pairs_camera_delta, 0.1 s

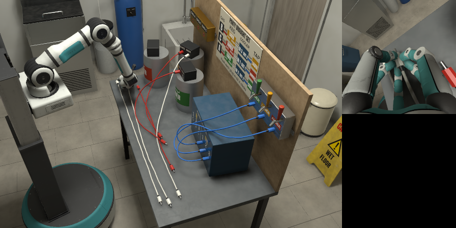R -301 -221 2322, -24 -6 97, 18 98 11, 19, tips 0 -18 145, 15 -5 143, 12 13 144, -11 12 144, -14 -5 143. Base. Camera 1452, 0 -74 -68

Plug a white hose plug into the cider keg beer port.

position x=+0 y=-4 z=-3 grip=-18 thumb thumb_x=+0 thumb_y=+16 thumb_z=-10 index index_x=-19 index_y=+7 index_z=-14 middle middle_x=-16 middle_y=-18 middle_z=-16 ring ring_x=+15 ring_y=-18 ring_z=-17 little little_x=+20 little_y=+6 little_z=-15 | base forward=+0 left=+0 turn_left=+0.0
